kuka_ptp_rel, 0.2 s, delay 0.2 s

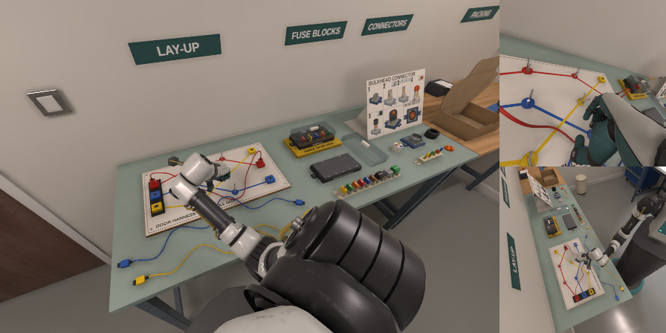R joints 13 9 98 -25 -96 65, 451 -379 77, 3 1 -100, 32 -95 0, 17, tips 17 23 106, 17 67 108, 6 43 74, -10 40 66, -21 39 60. Torso joints 435. Base. Head -52 45. Camera 43 -67 680, 43 -55 -72, -79 -62 0

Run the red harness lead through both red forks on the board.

GRIP(9.1)
SET_thumb({thumb_x 0.5, thumb_y 1.0, thumb_z -1.0})
SET_index({index_x 0.5, index_y -3.8, index_z -2.0})
SET_middle({middle_x 0.0, middle_y 0.0, middle_z -1.1})
